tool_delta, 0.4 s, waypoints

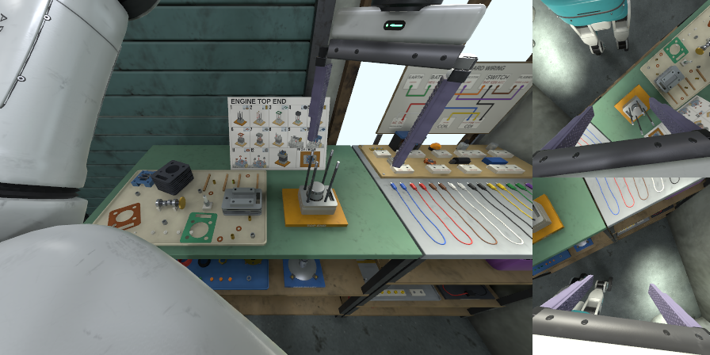R 438 208 25, 0 100 0, 83 0 -56, 128. L 145 157 259, 0 100 0, -83 0 56, 128. Base. Head 34 42. Camera 506, 0 67 74, 100 0 0

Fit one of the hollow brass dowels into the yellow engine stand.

L487572551507500460460 B500500500
